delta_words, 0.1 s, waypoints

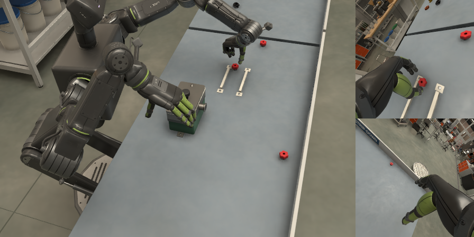R -70 736 729, 0 100 0, 99 0 -16, 96, tips 15 -12 123, 21 106 124, 4 106 125, -13 107 122, -28 104 102. L 180 1028 1348, 0 100 2, 51 1 -86, 44, tips 15 -17 125, 24 -77 125, 6 -76 125, -10 -40 66, -21 -39 60. Base. Camera 1092, -5 72 70, 100 7 0

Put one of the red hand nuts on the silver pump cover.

R right 0 tipaway 0 L down 12 near 2 tipaway 0 open 1t500500500i500499500m500499500r500500500l500500500 B500500500
